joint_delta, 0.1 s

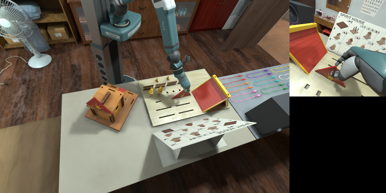R joints 22 47 103 -12 35, 655 -206 922, 29 26 -92, 65 -76 0, 11, tips 15 28 124, 15 65 126, 7 43 74. Torso joints 706. Base. Camera 578 -801 1588, -17 52 -84, 90 42 8

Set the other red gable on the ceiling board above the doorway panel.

R500516496487500499t500500500i500500500m500500500 B500500500
